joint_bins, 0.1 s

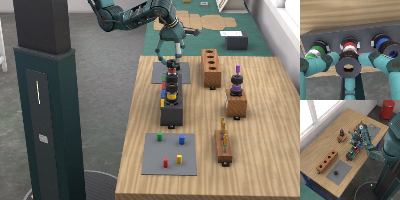R joints 98 33 85 43 -112 108, 86 -466 171, 0 0 -100, -99 12 0, 36, tips 0 -28 151, 21 12 151, -23 14 151. Torso joints 796. Base. Camera -1469 -1361 849, 76 49 -42, 54 -84 -1

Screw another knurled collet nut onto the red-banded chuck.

128 129 126 129 128 128 36 128 128 128 128 128 128 128 128 128 128 128 128 128
